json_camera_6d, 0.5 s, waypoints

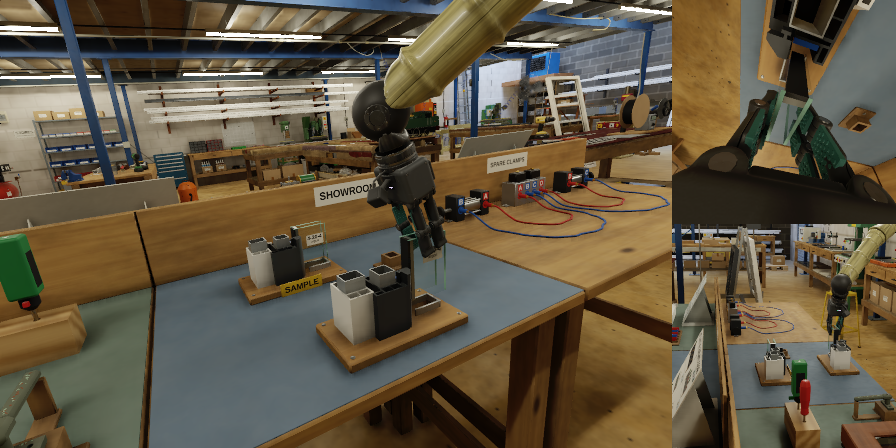R 155 26 591, 38 84 39, -45 -20 87, 28. Camera 350, -9 -96 -27
{"arm": {"position": [0.155, 0.026, 0.591], "rotation": [-0.809, 0.507, -0.297, -0.447, -0.202, 0.872], "gripper": 0.028}}

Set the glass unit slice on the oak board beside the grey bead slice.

{"arm": {"position": [0.154, 0.029, 0.592], "rotation": [-0.809, 0.507, -0.298, -0.448, -0.203, 0.871], "gripper": 0.000}}
